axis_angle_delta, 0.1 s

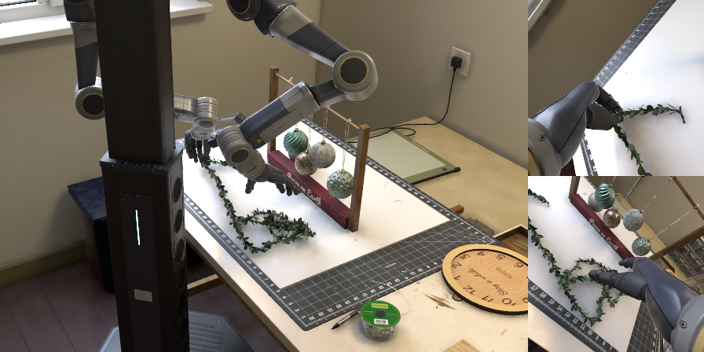R -19 -270 186, 0 0 -100, 84 -55 0, 60, tips 72 48 111, 22 119 118, 4 126 120, -15 131 110, -36 119 90. L 314 -19 95, 0 0 -100, -89 -46 0, 0, tips 14 -40 125, 20 -55 126, 4 -51 125, -12 -47 122, -27 -49 109. Camera -1387 -538 1088, 84 17 -51, 21 -98 3

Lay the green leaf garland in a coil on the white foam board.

right position: 0.0 0.0 0.0; gripper: 9.6; thumb: -5.1 -5.7 1.3; index: -0.1 -1.4 0.6; middle: 0.0 -2.0 0.5; ring: 0.2 -2.2 1.0; little: 0.8 -1.4 1.1
left position: 0.0 0.0 0.0; thumb: 0.3 -2.5 -1.0; index: 0.0 1.5 -0.6; middle: 0.0 0.6 -0.3; ring: 0.0 0.0 0.0
